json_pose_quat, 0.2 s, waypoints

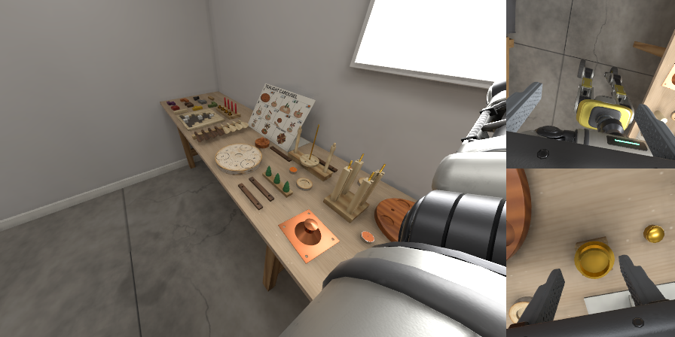R -127 -575 898, 0 0 -100, -100 0 0, 66. L 306 153 1407, 0 0 -100, 0 -100 0, 110. Base. Head -35 40. Camera 110 -48 1370, 63 -44 -64, -57 -82 0
{"right": {"position": [-0.127, -0.575, 0.898], "rotation": [0.001, -0.708, 0.706, -0.001], "gripper": 0.066}, "left": {"position": [0.306, 0.153, 1.407], "rotation": [0.000, -1.000, 0.000, 0.001], "gripper": 0.110}, "base": [0.000, 0.000, 0.000], "head": [-0.609, 0.696]}

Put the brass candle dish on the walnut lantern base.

{"right": {"position": [-0.131, -0.569, 0.873], "rotation": [0.001, -0.708, 0.707, 0.000]}, "left": {"position": [0.306, 0.152, 1.407]}}
